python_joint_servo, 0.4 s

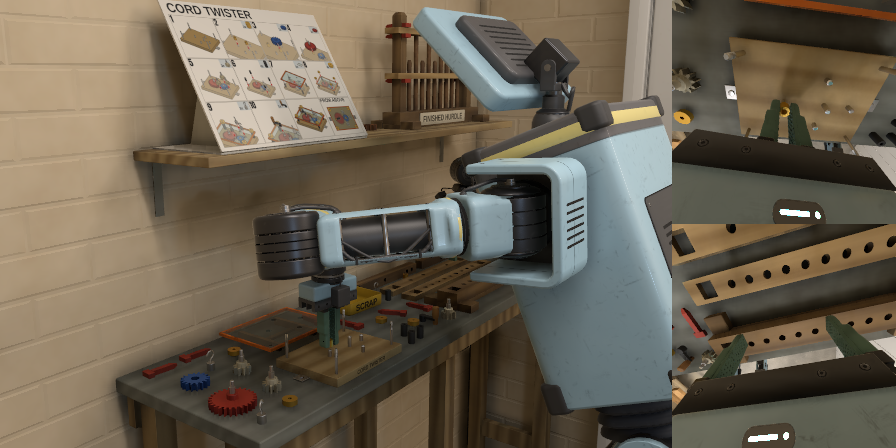R joints 114 67 -95 112 -91 87 -135, 447 -353 105, 0 -1 -100, 0 -100 1, 110. L joints 109 53 -98 118 82 -81 59, 424 233 52, -1 0 -100, -13 -99 0, 13. Torso joints 439. Base. Camera -362 1191 540, 61 -76 -21, -78 -62 -1
right.servo_j([1.985, 1.175, -1.651, 1.961, -1.595, 1.514, -2.356])
right.gripper.move(0.110)
left.servo_j([1.897, 0.920, -1.717, 2.068, 1.437, -1.414, 1.031])
left.gripper.move(0.013)
torso.move(0.439)
base.move(0.000, 0.000, 0.000)

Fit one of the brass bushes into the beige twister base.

left.servo_j([1.874, 0.918, -1.725, 2.062, 1.413, -1.397, 1.033])
left.gripper.move(0.000)
